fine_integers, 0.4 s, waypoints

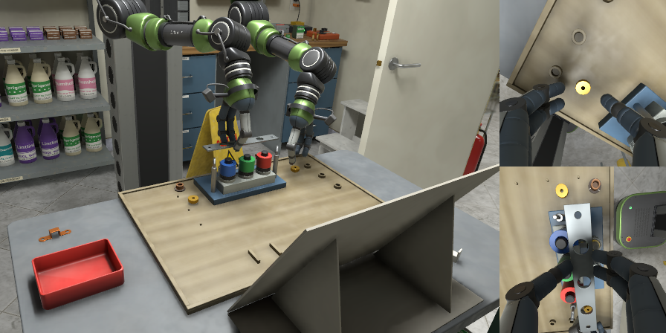R 585 -26 132, -3 -6 -100, -100 0 3, 22, tips 0 -20 145, 12 19 146, -12 19 146. L 584 175 60, 0 0 -100, 52 -85 0, 46, tips 0 32 145, 12 -31 147, -12 -31 146. Base. Camera 1354 -480 523, -74 49 -45, 52 85 7
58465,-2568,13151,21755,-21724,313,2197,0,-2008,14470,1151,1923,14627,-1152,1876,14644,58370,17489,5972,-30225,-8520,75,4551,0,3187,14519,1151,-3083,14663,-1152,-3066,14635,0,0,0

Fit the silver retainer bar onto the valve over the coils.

58441,-2561,13196,21759,-21732,300,725,0,131,13635,1152,320,14097,-1152,-139,13811,58351,17569,4779,-29934,-9437,-70,4575,0,3280,14516,1151,-3093,14656,-1152,-3046,14628,15,-1,1
